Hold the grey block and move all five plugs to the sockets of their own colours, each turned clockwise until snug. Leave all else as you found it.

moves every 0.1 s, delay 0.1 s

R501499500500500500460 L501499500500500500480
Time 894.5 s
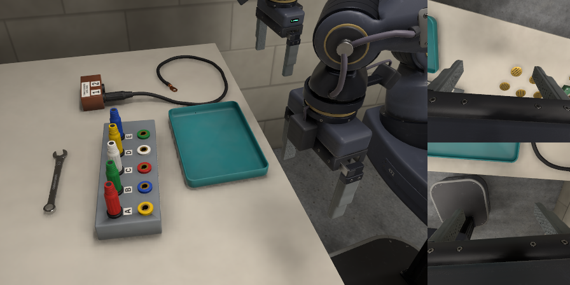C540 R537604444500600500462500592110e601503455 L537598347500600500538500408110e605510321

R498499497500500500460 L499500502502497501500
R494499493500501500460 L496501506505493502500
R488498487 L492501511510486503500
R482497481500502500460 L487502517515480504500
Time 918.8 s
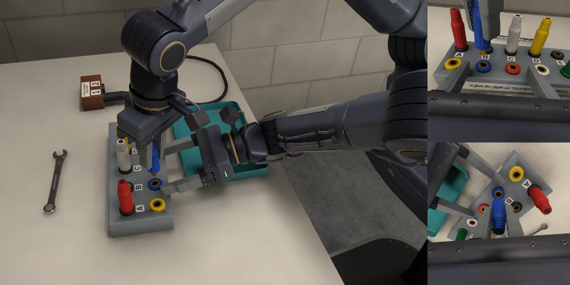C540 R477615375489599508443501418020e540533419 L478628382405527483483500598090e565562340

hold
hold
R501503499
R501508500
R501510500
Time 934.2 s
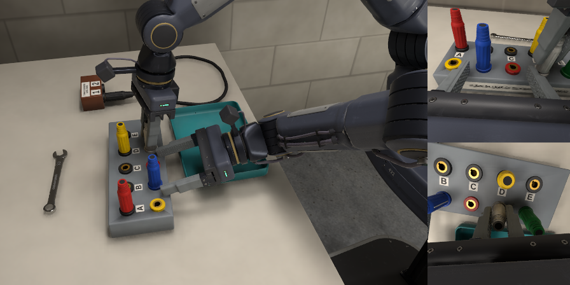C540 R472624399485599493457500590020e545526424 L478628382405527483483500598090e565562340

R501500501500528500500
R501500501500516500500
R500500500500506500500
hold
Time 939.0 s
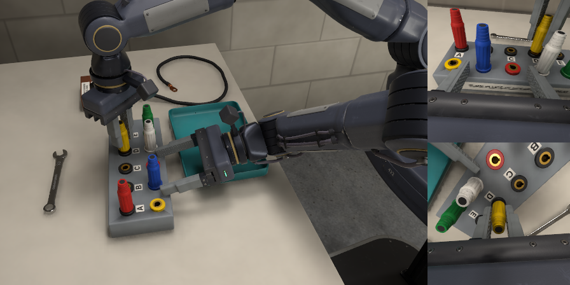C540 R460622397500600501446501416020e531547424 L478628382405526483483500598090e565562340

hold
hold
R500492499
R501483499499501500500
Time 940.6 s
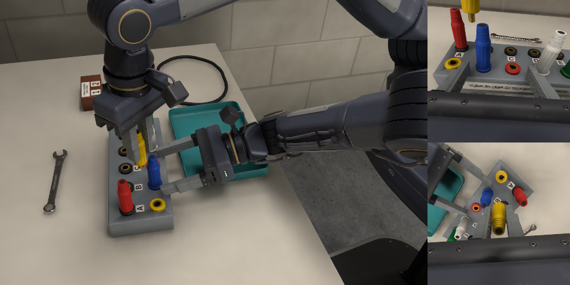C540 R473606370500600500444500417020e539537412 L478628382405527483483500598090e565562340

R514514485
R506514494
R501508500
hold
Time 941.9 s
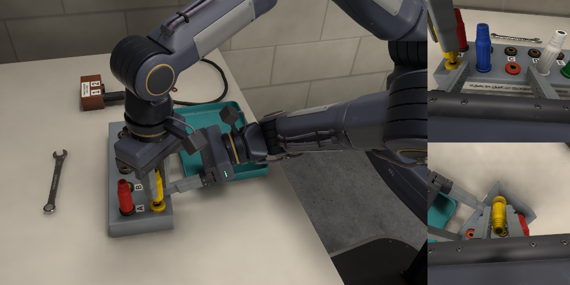C540 R480620363500600500443500418020e538538409 L478628382405526483483500598090e565562340

R501504500
R501506500
R501508500
R501505500
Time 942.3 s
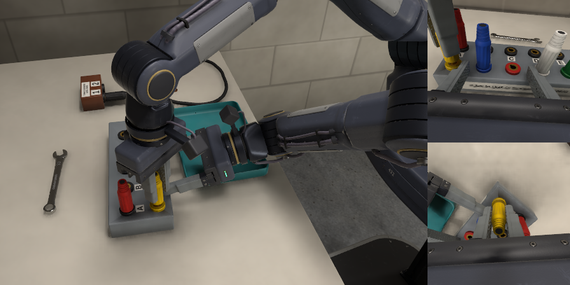C540 R480622363500600500443500418020e538539409 L478628382405527483483500598090e565562340

hold
hold
R501501501500503500500
R501502500500508500500
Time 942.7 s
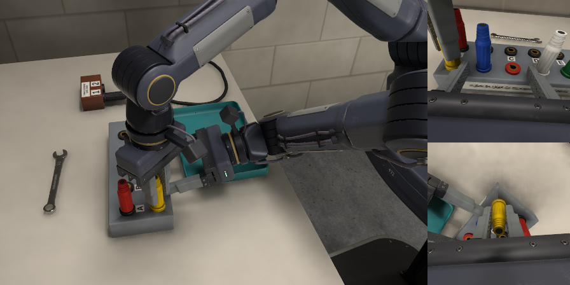C540 R480624362500600500442500418020e538540409 L478628382405527483483500598090e565562340

R501502500500518500500
R501502500500528500500
R501502500500540500500
R500502500500549500500
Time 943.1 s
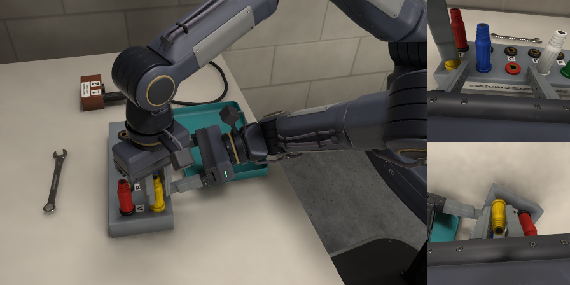C540 R480624362500600500419500442020e538539408 L478628382405527483483500598090e565562340

R500501500500552500500
R500501501500554500500
R500501501500553500500
R501501501500553500500
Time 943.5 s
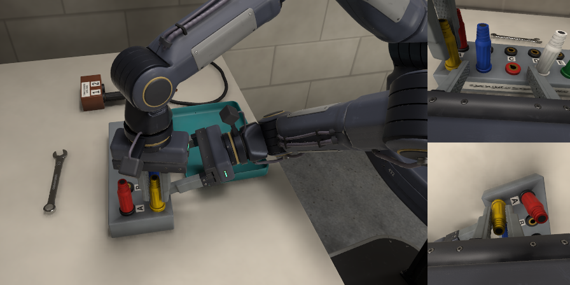C540 R479624362500600500400500506020e540538404 L478628382405526483483500598090e565562340

R501501501500553500500
R501501501500553500500
R501501501500553500500
R501500501500551500500
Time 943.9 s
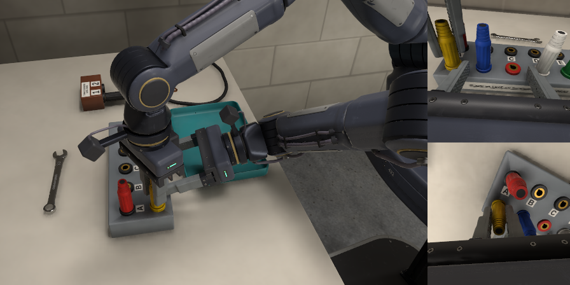C540 R479624362500600500443500582020e542537400 L478628382405526483483500598090e565562340

R501500501500542500500
R502500501500530500500
R502500501500517500500
R501500500
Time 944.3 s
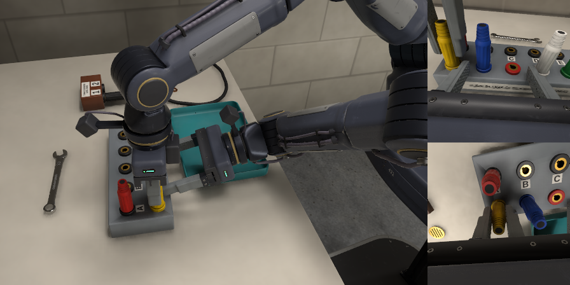C540 R479624363500600500493500600021e544537397 L478628382405527483483500598090e565562340

hold
hold
R501500500500501500513
hold
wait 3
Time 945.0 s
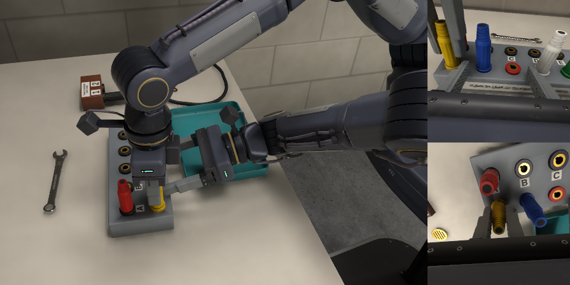C540 R479624363500600500496500600026e544537396 L478628382405527483483500598090e565562340

hold
R497499499500498500500
R492498498500494500500
R485499497500492500500
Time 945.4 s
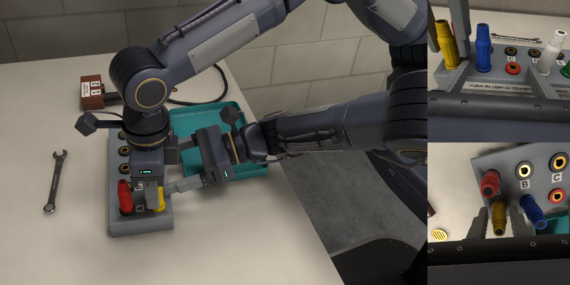C540 R478624363500600500494500600033e544538396 L478628382405527483483500598090e565562340

R477500495500491500500
R476499494500493500500
R482499495
R490500497
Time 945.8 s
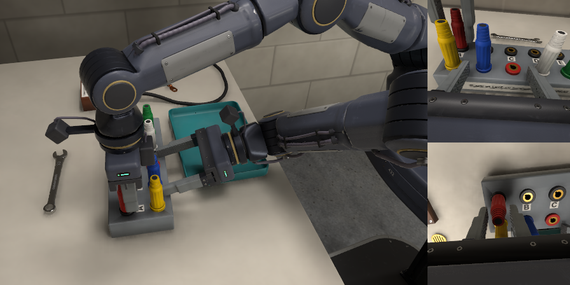C540 R469624361501600500483500599033e538549395 L478628382405526483483500598090e565562340

R497500499500500501500
hold
hold
hold
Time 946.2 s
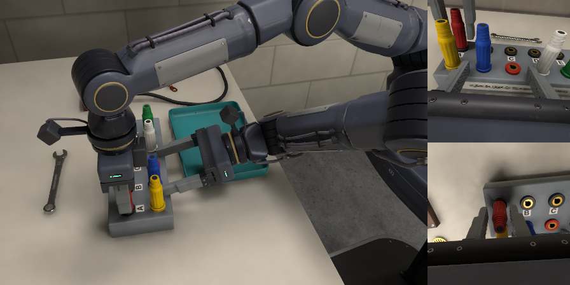C540 R466624360500600500482500598033e536553394 L478628382405527483483500598090e565562340

R501499501500500500495
R501499501500500500466
hold
hold
hold
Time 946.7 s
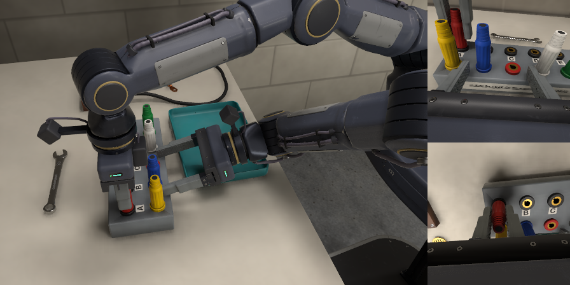C540 R466624361500600500482500598021e536553394 L478628382405527483483500598090e565562340

R501500500500498500500
R501500500500489500500
R501500500500476500500
R501500500500462500500
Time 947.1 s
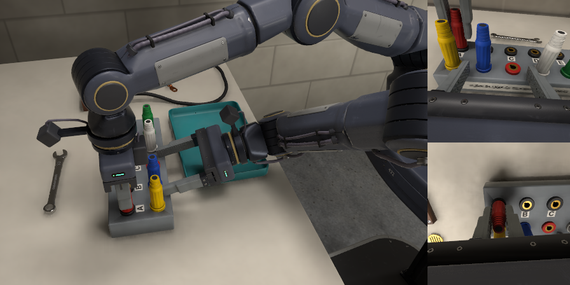C540 R466624361500600500476500597020e536553394 L478628382405527483483500598090e565562340

R501500500500451500500
R501500500500448500500
R501500501500448500500
R501500501500448500500
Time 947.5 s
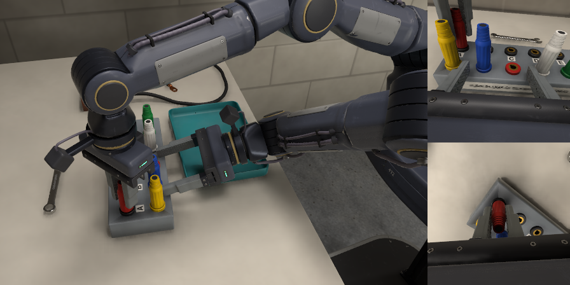C540 R466624360500600500415500553020e535553396 L478628382405527483483500598090e565562340

R501500501501447500500
R501500501501448500500
R501501501500447500500
R501501501500448500500
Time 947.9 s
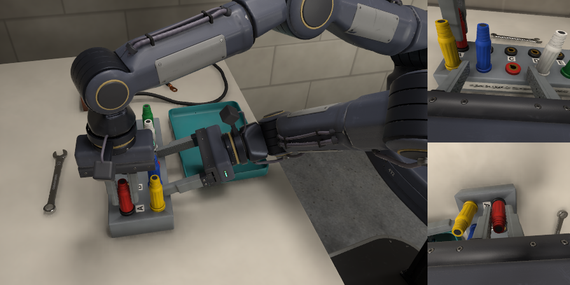C540 R467624360500600500403500475020e535553398 L478628382405527483483500598090e565562340

R500501500501449500500
R500501500501460500500
R500501500500473501500
R500499501500485501500
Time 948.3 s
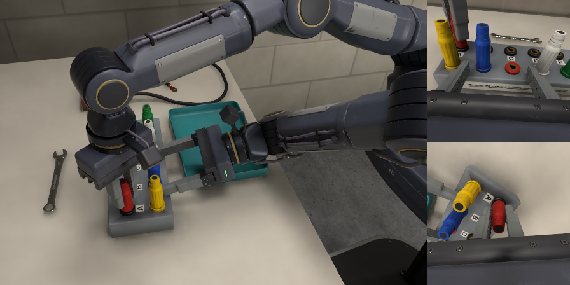C540 R467623360500600500436500424020e534554399 L479628382405527483483500598090e565562340

R500498501
R500495500500501500500
R500493500500503500500
R500495500
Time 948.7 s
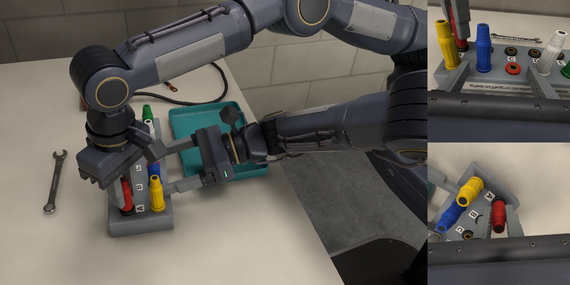C540 R467622361501600500445500416020e534554399 L478628381405526483483500598090e565562340

hold
hold
R500490500500501501500
R500481502
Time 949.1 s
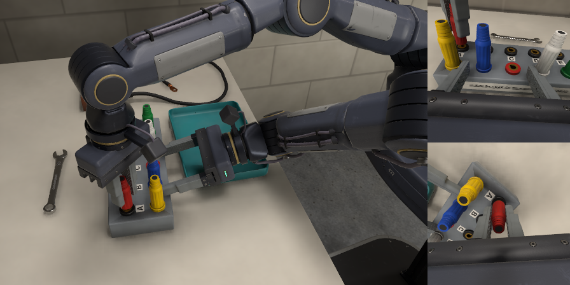C540 R467622361501600500445500417020e534554399 L478628382405527483483500598090e565562340

R501472511
R503468521
R505478533500501500500
R509493541
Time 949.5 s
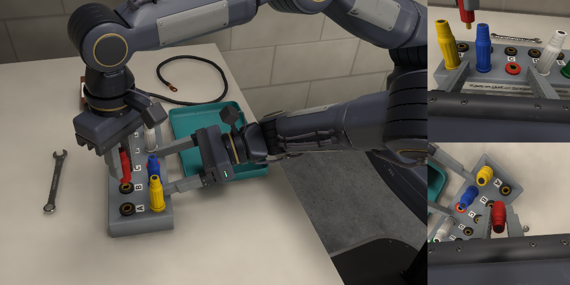C540 R467610367500600499444499417020e536547403 L478628382405527483483500598090e565562340

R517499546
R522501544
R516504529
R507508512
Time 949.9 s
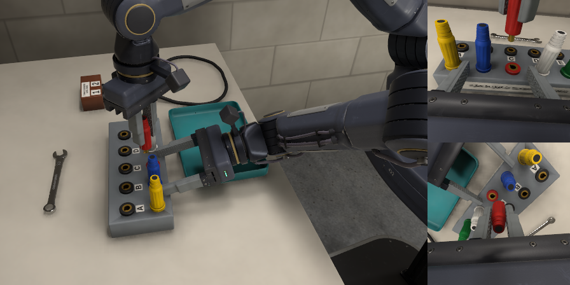C540 R473610384499600499443499418020e541531419 L478628382405527483483500598090e565562340

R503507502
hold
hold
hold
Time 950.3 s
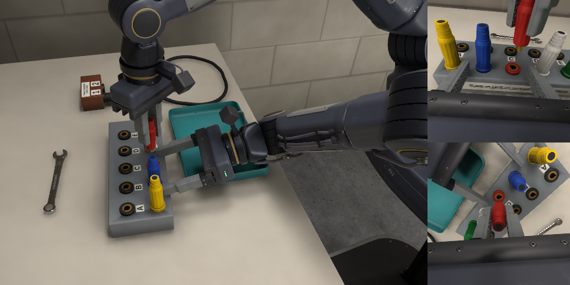C540 R475613387500600500443500418020e542530421 L478628382405527483483500598090e565562340

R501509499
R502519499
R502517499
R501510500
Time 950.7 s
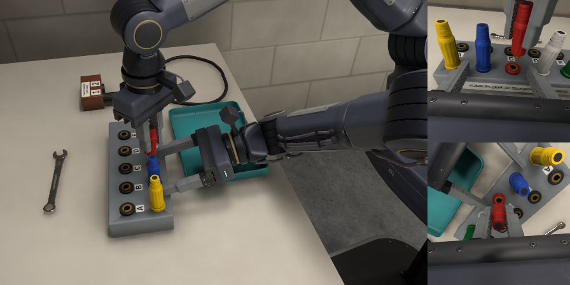C540 R475618387500600500443500418020e541531421 L478628382405526483483500598090e565562340

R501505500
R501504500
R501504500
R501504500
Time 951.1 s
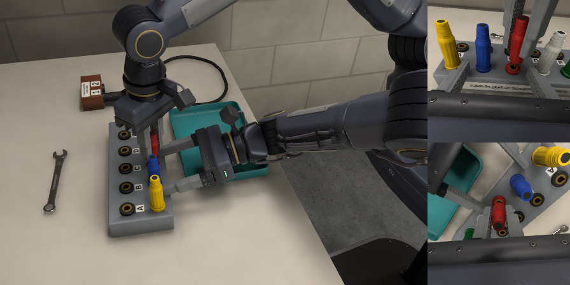C540 R475620387500600500443500418020e540533421 L478628382405526483483500598090e565562340

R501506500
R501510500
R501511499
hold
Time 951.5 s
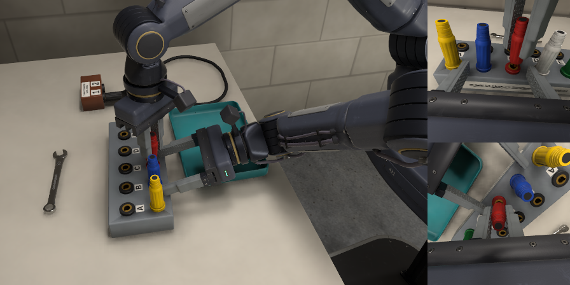C540 R475621387499600500443499418020e540533421 L479628382405527483483500598090e565562340

hold
R501505500
R501500500
R501497499
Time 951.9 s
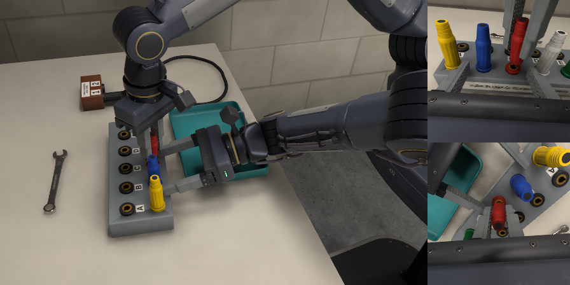C540 R475621387500600500443500418020e540533420 L478628381405526483482500598090e565562340

R501495499
R501494499498500497500
R502496499496500494500
R501498500496500493500
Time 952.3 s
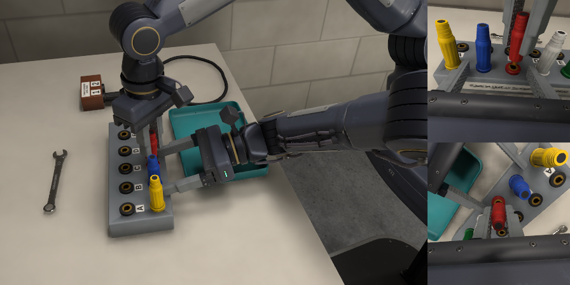C540 R475619387503600498443500418020e540533421 L478628382405526483483500598090e565562340

R501498499496500494500
R501498500
R502499499499500499500
R502499499
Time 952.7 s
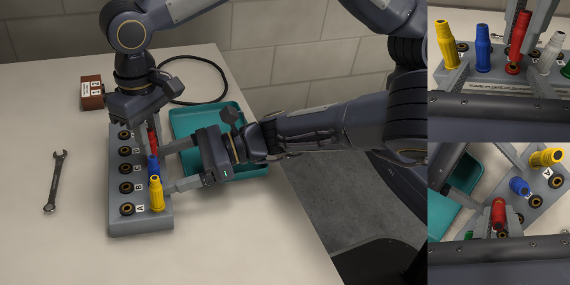C540 R475619387510599493443500418020e537536422 L478628382405526483483500598090e565562340

hold
hold
R501501500
R501503500
R501504500
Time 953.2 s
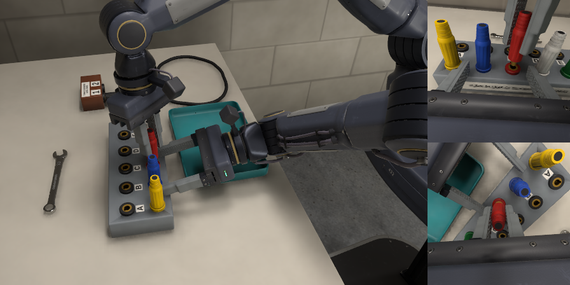C540 R475619387510599493443500418020e537537423 L478628382405527483483500598090e565562340

R501503500
R502503500
R502504500
R501507500
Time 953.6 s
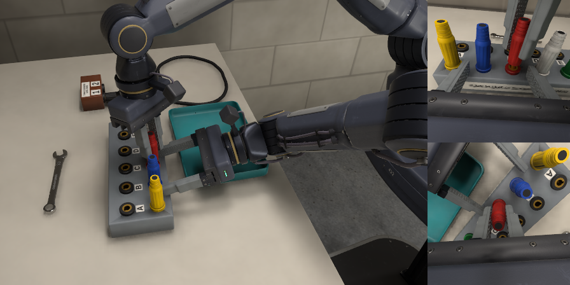C540 R475621387510599493443500418020e537537423 L478628382405527483483500598090e565562340

R502510499
R502505499
hold
R502501499
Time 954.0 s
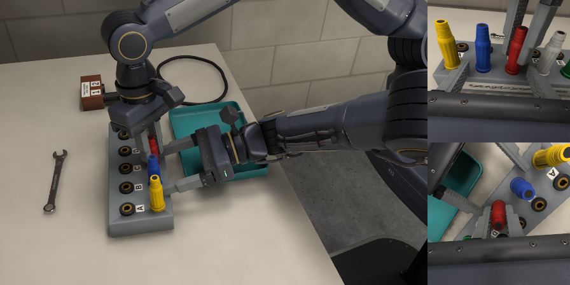C540 R475623387510599493443500418020e536538422 L478628382405526483483500598090e565562340

hold
R502501499500500500510
hold
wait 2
R501499500501500501500
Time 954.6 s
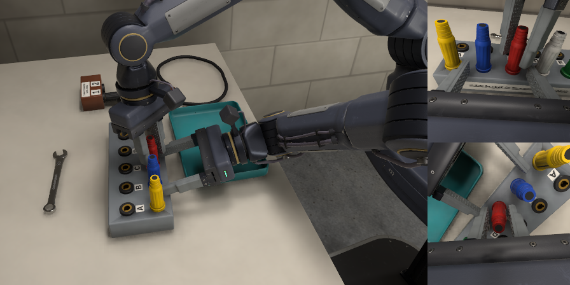C540 R476624387510599493443500418030e536538422 L478628382405526483483500598090e565562340

R500499500502500503500
R500498500503500506500
R499497501504500507500
R499497501504500506469
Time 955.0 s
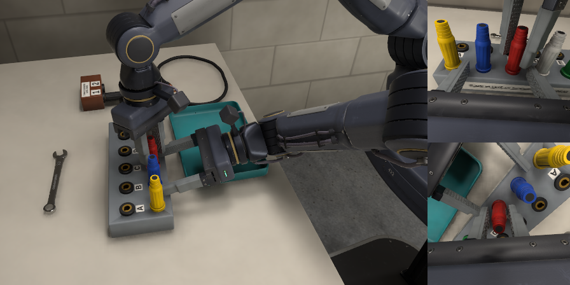C540 R475624387504600496443500418030e537536422 L478628382405527483483500598090e565562340

R500499500503500504500
hold
hold
hold
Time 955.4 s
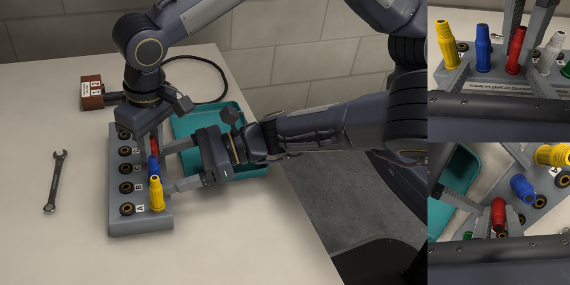C540 R475623387500600500443500418020e539534420 L478628382405527483483500598090e565562340

hold
R501500500500503500500
R501502500500508500500
R501502500500518500500
R501502500500529500500
